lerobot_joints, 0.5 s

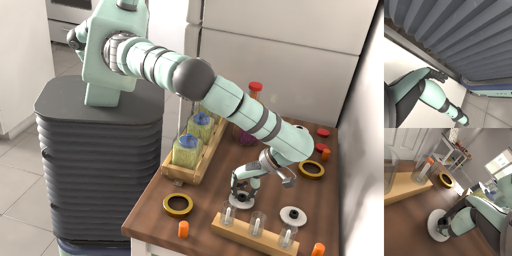R joints 100 84 -121 77 -90 113 -23, 402 -492 842, 0 0 -100, -96 27 0, 10, tips 13 22 105, 13 53 106, 6 37 62. L joints -44 24 -6 97 96 -40 -96, 53 285 513, 0 0 -100, -65 76 0, 81, tips 13 10 103, 18 -89 104, 3 -89 105. Torso joints 181. Base. Camera 183 -1212 1521, 9 83 -55, 100 -5 8
{"right_j1.pos": 100.1, "right_j2.pos": 84.0, "right_j3.pos": -121.0, "right_j4.pos": 77.3, "right_j5.pos": -89.8, "right_j6.pos": 113.1, "right_j7.pos": -22.7, "right_grip.pos": 13, "right_thumb_x.pos": 13.1, "right_thumb_y.pos": 22.0, "right_thumb_z.pos": 104.7, "right_index_x.pos": 13.0, "right_index_y.pos": 53.1, "right_index_z.pos": 106.1, "right_middle_x.pos": 5.6, "right_middle_y.pos": 36.6, "right_middle_z.pos": 61.9, "left_j1.pos": -43.5, "left_j2.pos": 23.7, "left_j3.pos": -5.8, "left_j4.pos": 97.2, "left_j5.pos": 95.9, "left_j6.pos": -40.0, "left_j7.pos": -95.9, "left_grip.pos": 100, "left_thumb_x.pos": 12.7, "left_thumb_y.pos": 10.3, "left_thumb_z.pos": 103.3, "left_index_x.pos": 17.8, "left_index_y.pos": -89.0, "left_index_z.pos": 104.3, "left_middle_x.pos": 3.4, "left_middle_y.pos": -89.5, "left_middle_z.pos": 105.3, "t1.pos": 181.3, "forward.pos": 0.0, "left.pos": 0.0, "turn_left.pos": 0.0}

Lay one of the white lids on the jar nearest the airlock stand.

{"right_j1.pos": 103.2, "right_j2.pos": 86.0, "right_j3.pos": -121.4, "right_j4.pos": 79.5, "right_j5.pos": -91.8, "right_j6.pos": 115.9, "right_j7.pos": -22.8, "right_grip.pos": 0, "right_thumb_x.pos": 14.0, "right_thumb_y.pos": 35.2, "right_thumb_z.pos": 101.7, "right_index_x.pos": 15.2, "right_index_y.pos": 40.9, "right_index_z.pos": 102.3, "right_middle_x.pos": 5.7, "right_middle_y.pos": 36.7, "right_middle_z.pos": 58.0, "left_j1.pos": -43.5, "left_j2.pos": 23.7, "left_j3.pos": -5.8, "left_j4.pos": 97.2, "left_j5.pos": 96.0, "left_j6.pos": -40.0, "left_j7.pos": -96.0, "left_grip.pos": 100, "left_thumb_x.pos": 12.7, "left_thumb_y.pos": 10.2, "left_thumb_z.pos": 103.3, "left_index_x.pos": 17.8, "left_index_y.pos": -89.0, "left_index_z.pos": 104.3, "left_middle_x.pos": 3.4, "left_middle_y.pos": -89.4, "left_middle_z.pos": 105.3, "t1.pos": 181.3, "forward.pos": 0.0, "left.pos": 0.2, "turn_left.pos": 0.0}
